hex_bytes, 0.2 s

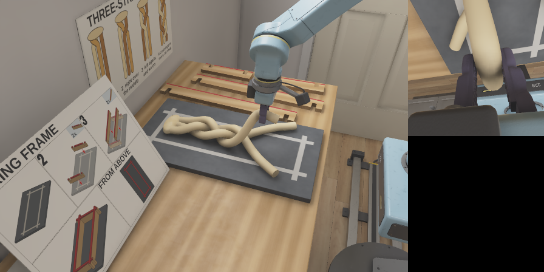R 149 534 760, 1 100 0, 33 0 94, 23. Base. Camera 687, 0 62 79, 100 0 0

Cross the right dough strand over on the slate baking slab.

7A096586D7FE807458B55800800800
